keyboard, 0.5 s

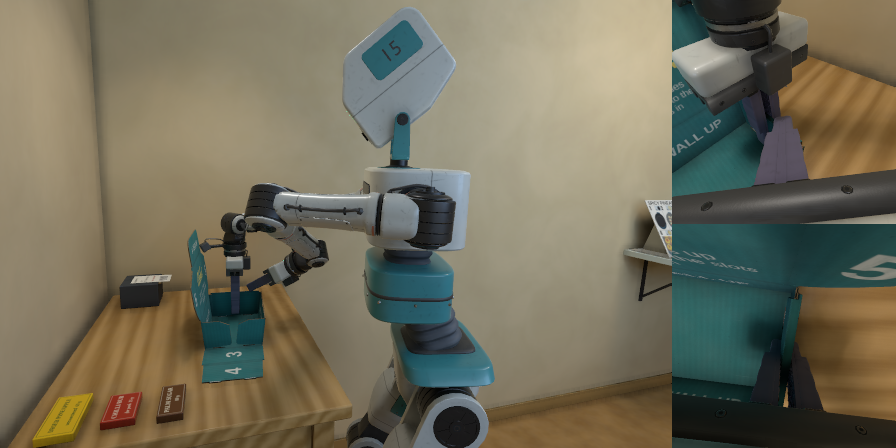R -292 443 1135, 0 100 0, -23 0 97, 9. L -242 374 1140, -75 51 42, 45 -7 89, 0. Base. Camera 468, 0 16 99, 100 -2 0

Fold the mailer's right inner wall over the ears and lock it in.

R> f5 x2 L> f6 s1
